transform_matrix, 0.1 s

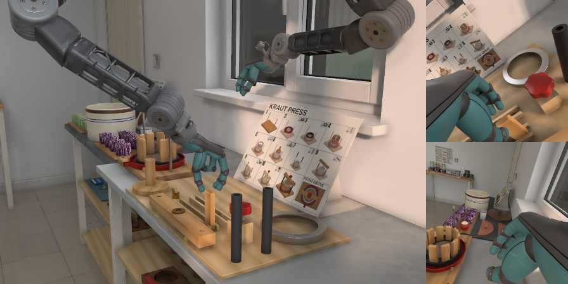R 399 -67 312, -3 45 -89, 87 45 20, 20, tips 15 29 124, 23 64 125, 6 64 126, -10 40 66. L -64 -41 126, 1 0 -100, -63 78 0, 28, tips 15 -25 124, 24 -69 125, 7 -68 125, -10 -40 66. Base. Camera -1046 -229 466, 96 17 -22, 18 -98 0
right matrix: -0.489 0.872 -0.027 0.399 0.773 0.447 0.450 -0.067 0.405 0.199 -0.892 0.312; gripper: 0.020; thumb: 0.015 0.029 0.124; index: 0.023 0.064 0.125; middle: 0.006 0.064 0.126; ring: -0.010 0.040 0.066
left matrix: -0.776 -0.630 0.010 -0.064 -0.630 0.777 0.005 -0.041 -0.011 -0.003 -1.000 0.126; gripper: 0.028; thumb: 0.015 -0.025 0.124; index: 0.024 -0.069 0.125; middle: 0.007 -0.068 0.125; ring: -0.010 -0.040 0.066
base: 0.000 0.000 0.000

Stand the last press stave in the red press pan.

right index: 0.024 0.063 0.125; middle: 0.006 0.065 0.126
left matrix: -0.776 -0.631 0.010 -0.063 -0.631 0.776 0.004 -0.041 -0.011 -0.003 -1.000 0.109; gripper: 0.019; thumb: 0.015 -0.030 0.124; index: 0.024 -0.064 0.125; middle: 0.007 -0.063 0.125; ring: -0.010 -0.041 0.066
